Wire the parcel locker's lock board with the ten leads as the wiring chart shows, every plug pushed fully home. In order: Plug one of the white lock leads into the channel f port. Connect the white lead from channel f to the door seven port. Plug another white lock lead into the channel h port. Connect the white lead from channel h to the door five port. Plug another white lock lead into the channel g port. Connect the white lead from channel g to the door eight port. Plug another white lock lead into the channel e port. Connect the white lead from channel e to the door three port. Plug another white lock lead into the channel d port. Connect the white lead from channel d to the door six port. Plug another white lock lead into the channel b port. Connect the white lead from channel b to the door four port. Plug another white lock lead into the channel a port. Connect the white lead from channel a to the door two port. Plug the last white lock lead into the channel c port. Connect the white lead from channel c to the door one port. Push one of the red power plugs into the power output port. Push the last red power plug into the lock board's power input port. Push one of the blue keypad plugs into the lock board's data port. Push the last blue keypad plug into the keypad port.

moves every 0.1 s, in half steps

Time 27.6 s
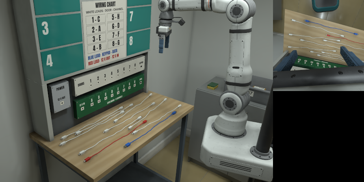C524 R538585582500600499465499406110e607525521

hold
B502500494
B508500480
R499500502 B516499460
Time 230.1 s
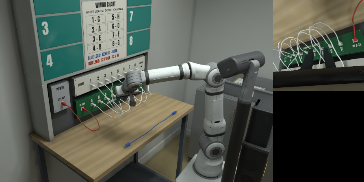C524 R481644549471573562409499458025e591597522

R604532548499542497500
R603534550500540500500
R603536552500540500500
R600540553499540497500
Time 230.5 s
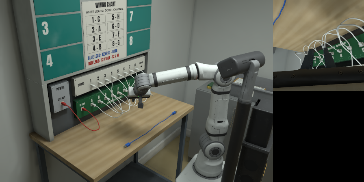C524 R502650559489573568401499485025e601596523

R597544556498542499500
R596546558498542499500
R596548558498540499500
R593548557498538499500
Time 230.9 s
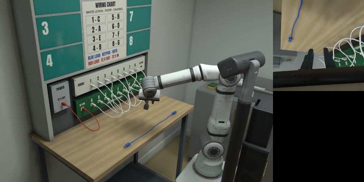C524 R524660572511574567401500516025e607597523

R592550559500538500500
R592550559500540500500
R590552558501540498500
R591552556500538500500
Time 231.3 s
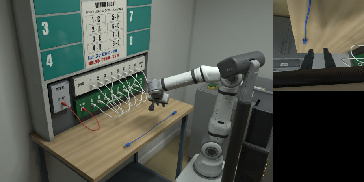C524 R542670584528574561409499542025e609597521

R587552555500534500500
R583546549500532500500
R565538539500524500500
R546528526500518500500
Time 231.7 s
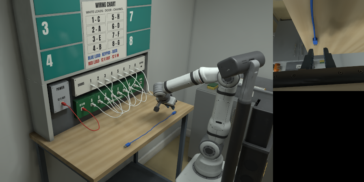C524 R558679593540574554420499561025e607597521

R525514513
R509506505
hold
hold
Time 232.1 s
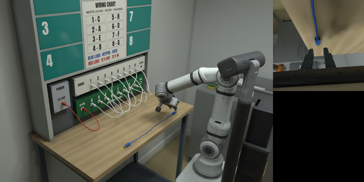C524 R561681595542574552423499564025e606597521

hold
hold
R503518503498502499500
R506538506499504497500
R506544506499504497500
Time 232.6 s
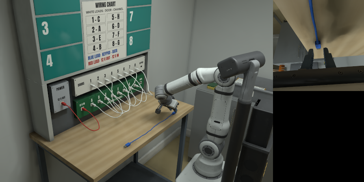C524 R562686596544574551424501565025e604596522

R503534503
R502518501
hold
hold
R500500500500500500475
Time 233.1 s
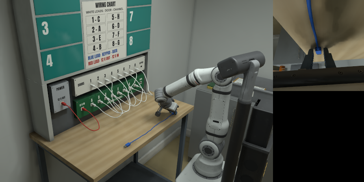C524 R562689596544574551424501565025e601596524

hold
hold
hold
hold
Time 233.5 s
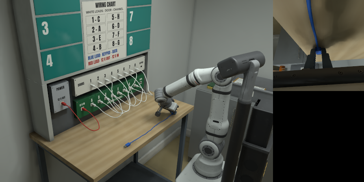C524 R562689596544574551424501565014e601596524

hold
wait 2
R500476500
R501450503500496500500
R503426510499484502500
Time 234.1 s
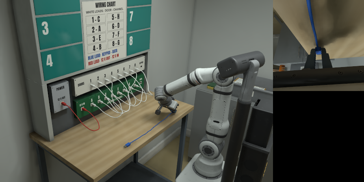C524 R562685596544574551424501565014e604596522

R503418516500472500500
R503420522500464500500
R502432526501462498500
R502448532501462498500
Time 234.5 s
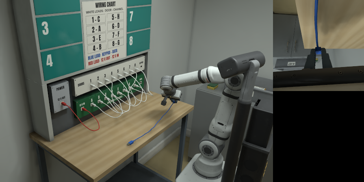C524 R563670600531575559411501546014e615598514

R499462535500462500500
R495474539500460500500
R493482540500460500500
R490488541500460500500
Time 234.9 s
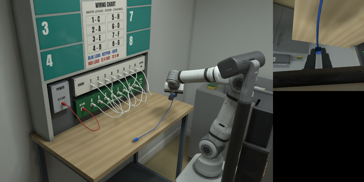C524 R562664608514575565402501520014e618599508

R490490543500460500500
R488494542500460500500
R485498544500462500500
R481500544500462500500
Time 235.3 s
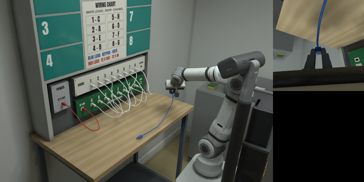C524 R559663616496575566400501492014e615599505

R478502547500460500500
R473502548502460501500
R469504549502460501500
R460504550500462500500
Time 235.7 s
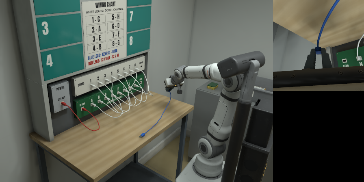C524 R553663626478575562406500466014e609598510

R451504551500460500500
R440504552500460500500
R432504551500460500500
R423504552500460500500
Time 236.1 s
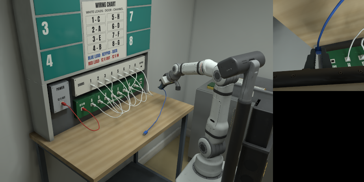C524 R542664636462575554419500442014e602596524

R416504556500462500500
R413502557502468501500
R417500556502476501500
R435500548502486501500
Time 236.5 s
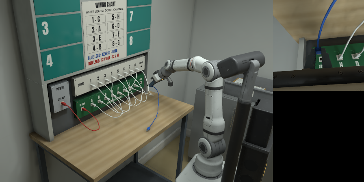C524 R525664647451575544434501425014e593598541

R455500533
R477498518
R492498506
hold
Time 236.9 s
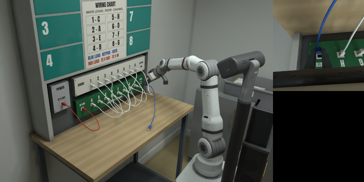C524 R519664652450575543436501424014e590600547

hold
hold
R497500501499500502500
R494498504502500505500
R491498508504500506500
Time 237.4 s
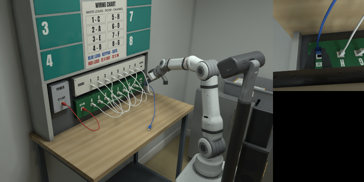C524 R518664652448574544436500424014e590600547

R489498509506500508500
R489498509
R490498509
R491498508501500503500
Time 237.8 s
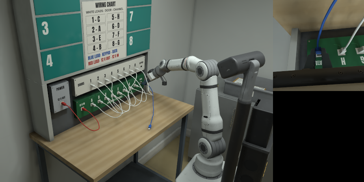C524 R516664654446571545435500424014e589600548

R491500508
R491500508
R490498509
R488498511
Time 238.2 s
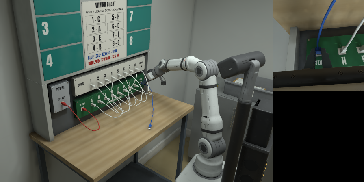C524 R514664655445571545436499424014e588601550

R488500511
R485500512
R482500515
R482500517
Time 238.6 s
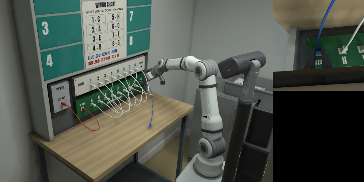C524 R514664656446571545435499424014e587601551

R482502517
R482502517
hold
R497504503500500500500
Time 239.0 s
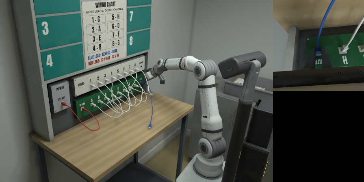C524 R513664657446572544436499423014e587602552

R496502505503500503500
R496502505503500503500
hold
hold
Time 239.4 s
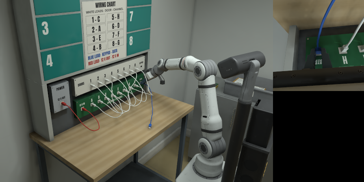C524 R513664657446571544436499423014e587601551

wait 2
R494500504504500501500
R494500504504502501514
hold
R496500505501500503500
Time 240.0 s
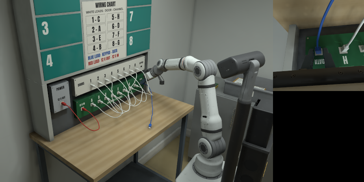C524 R512664657446571546435500424028e587601551

hold
R503496499
R510480491
R522458478503498499500
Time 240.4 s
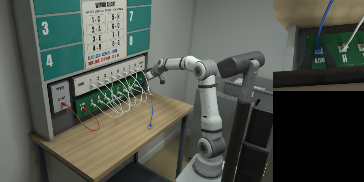C524 R514661656445570546436500423028e588601550

R541432461503494499500
R550422445501486498500
R557424433498476499500
R557436424499466497500
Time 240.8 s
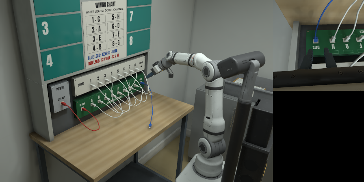C524 R522648647442570541443501418028e595598539

R554452423499460497500
R549464424499458497500
R543476428499458497500
R538482431499458497500
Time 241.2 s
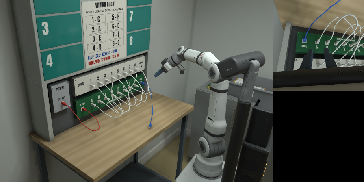C524 R533640632434571524468502405028e600597530

R534488431499458497500
R531492428498456499500
R527498427499456497500
R521504425499456497500
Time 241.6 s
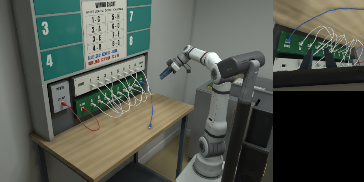C524 R540638616430572501500502400028e601596525

R514512420499458497500
R507522418499458497500
R497532415501456498500
R488540416501456498500
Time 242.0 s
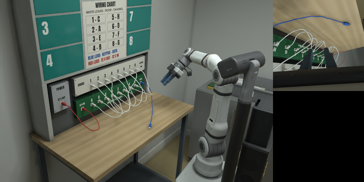C524 R541643599434573482529503404028e602596521

R482546418499458497500
R476552420499458497500
R473558423501458498500
R469564424501458498500
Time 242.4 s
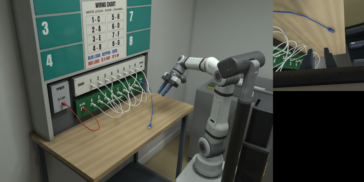C524 R536654583443574464556502417028e603596519

R466566427501458498500
R465568429501458498500
R464570433501458498500
R464572437501458498500
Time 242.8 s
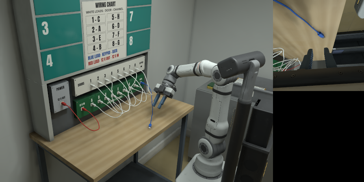C524 R529668568457575449577502437028e602596523

R464574445500460500500
R466570457500462500500
R474558472500470500500
R479542487500478500500
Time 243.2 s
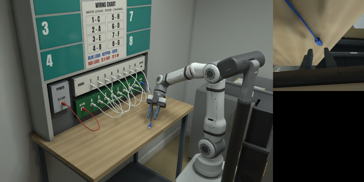C524 R523681561471575440590501457028e595597532

R489520494
R496506499
R500500500502500501500
hold
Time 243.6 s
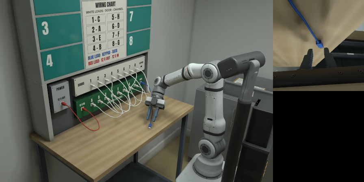C524 R522683560472575440592502460028e593597534

R500500500500500500500
R501506496498500499503
R502520488497502497500
R499530485497502497500
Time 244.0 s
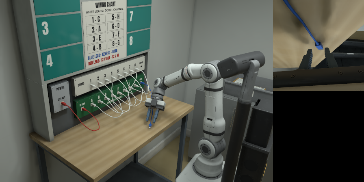C524 R522686559473575439591500460031e592597534

R499530489
R499522496
hold
hold
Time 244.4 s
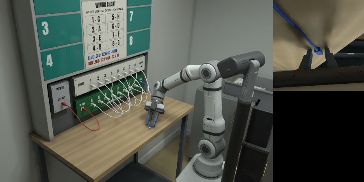C524 R522689558473574439591500459031e591598535

hold
R499500502500500500469
hold
hold
hold
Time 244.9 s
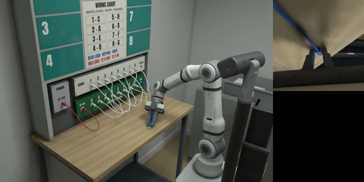C524 R522689558473574439591500459015e591598536

hold
hold
hold
hold
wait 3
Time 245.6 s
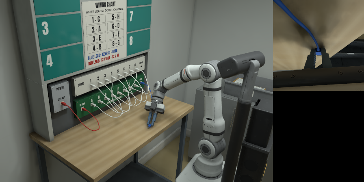C524 R522689558473574439591500459014e591598536

R501476503500502500500
R501448509500506500500
R503420522500518500500
R505408535500530500500
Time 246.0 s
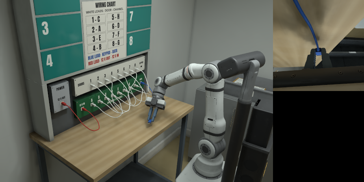C524 R522681560470574440589500454014e595597532

R509404541500538500500
R513408542500540500500
R515416543499540502500
R516424548499540502500
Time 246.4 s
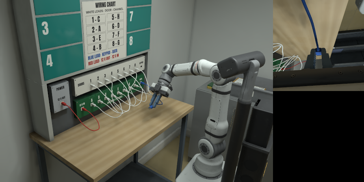C524 R524662569455574451573500432014e602596524

R517432550500540500500
R518440553500542500500
R521448558500542500500
R524454561500540500500
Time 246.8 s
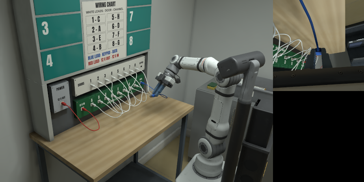C524 R528650579442574466551500414014e605597518

R522462567500540500500
R523468569500542500500
R523472569500542500500
R522474573502540501500
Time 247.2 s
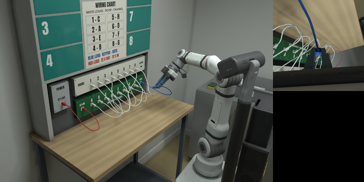C524 R533643593435574483525499403014e604597517

R521478575502540501500
R519482576500542500500
R516486577500542500500
R511486580500540500500
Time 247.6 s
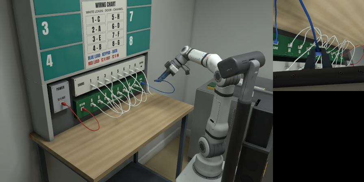C524 R536639606433574499500499400014e603596519

R506488582502540501500
R500490582502542501500
R489492581502542501500
R480492584500542500500
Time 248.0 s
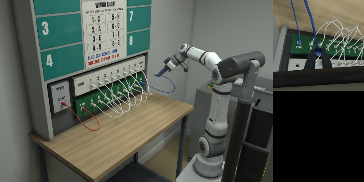C524 R537637623435574519472499404014e602596525

R467494586500542500500
R455496588502540501500
R445498587503538499500
R441498581502532501500
